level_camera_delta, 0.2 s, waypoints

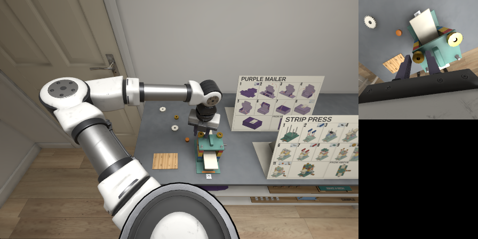R 93 514 349, 0 100 0, 96 0 -27, 35. Base. Head 0 50. Camera 670, 0 77 64, 100 0 0

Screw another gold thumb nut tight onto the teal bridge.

R500500501500445500501 B500500500
